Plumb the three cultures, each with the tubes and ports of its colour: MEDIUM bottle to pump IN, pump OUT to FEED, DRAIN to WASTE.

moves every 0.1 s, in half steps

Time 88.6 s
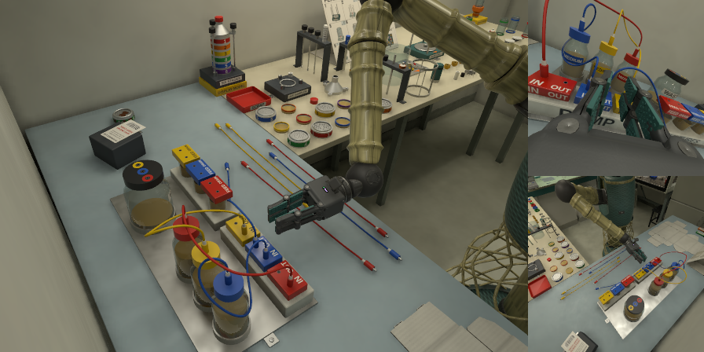C538 R512652408410514458456484588032e576562519

R523468524544534485540
R513466527547534484528
R508466533546534481500
R499468540545536477500e572396403
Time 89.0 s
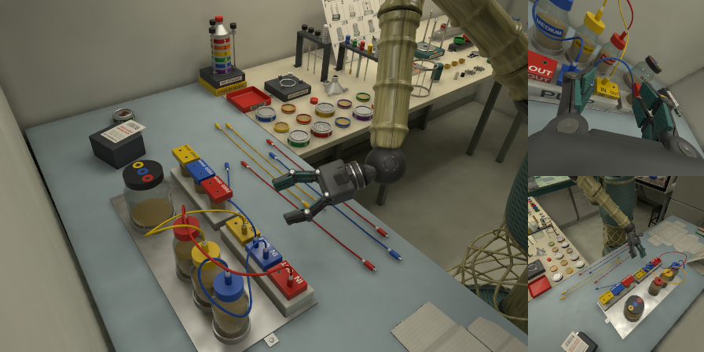C538 R514645415407534488474458587072e588538501

R491470546542536474500e571410405
R482474551542536469500e560432418
R476480557539536466500e544456436
R467482562534532462500e527478459
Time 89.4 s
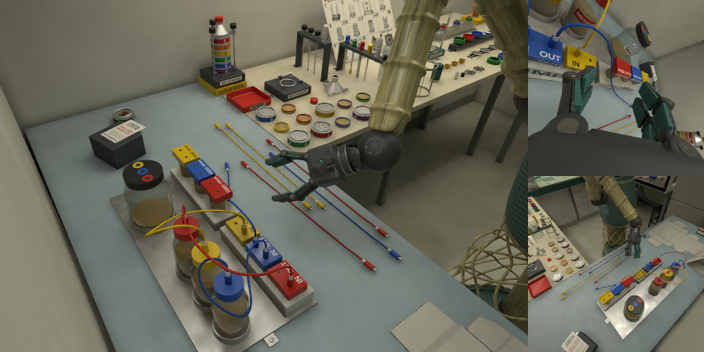C538 R510640427418552524483438577072e600523485

R461486568530530456500e506496485
R455488573525524452500e485514518
R450494579518516447500
R446498584510506446500
